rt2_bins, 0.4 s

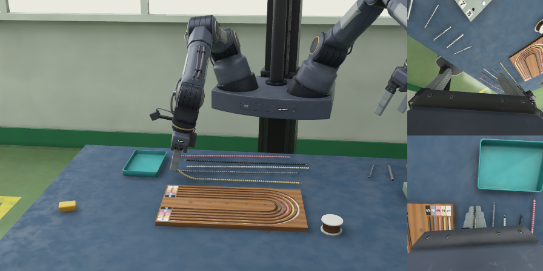R 675 -185 864, 7 -22 -97, -95 -31 1, 4. L 511 409 1045, -7 -36 -93, 82 -56 16, 110. Camera 1914 296 1494, -89 -28 -37, -30 96 -1

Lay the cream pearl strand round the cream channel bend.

0 124 147 184 87 111 151 254 128 128 128 128 128 128 0
